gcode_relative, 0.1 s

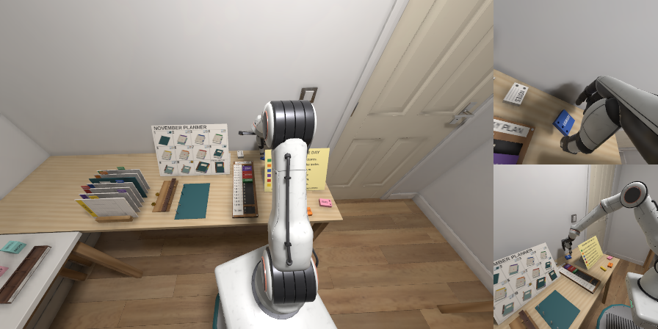R 711 -261 95, -3 -11 -99, 84 -55 3, 60, tips 21 10 177, 21 122 178, 8 62 105, -14 57 94, -31 56 85. Base. Camera 17 126 782, 64 -25 -73, -37 -93 0

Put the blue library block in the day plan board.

G91 G1 X1.5 Y-5.8 Z-10.7 A0.9 B0.1 C-2.7 S60.9
